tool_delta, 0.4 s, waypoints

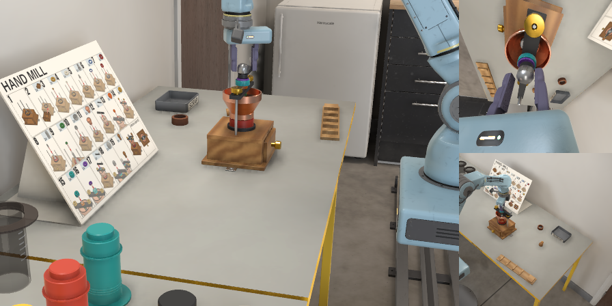R 22 330 1469, 0 100 0, -98 0 -21, 36. Base. Camera 1312, 1 35 94, 100 -2 0

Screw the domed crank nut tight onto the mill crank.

R513495500500500397500 B500499500
